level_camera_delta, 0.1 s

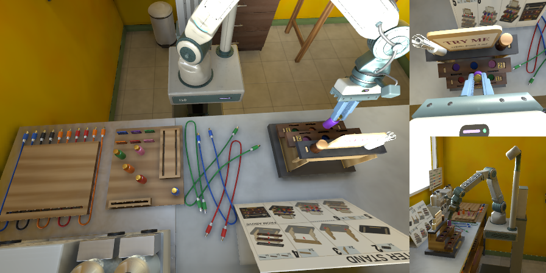R 429 500 288, 2 94 -35, -100 0 -6, 17. Base. Camera 740, 1 92 40, 100 -1 0

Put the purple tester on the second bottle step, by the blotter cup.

R552508487500500499484 B500500500
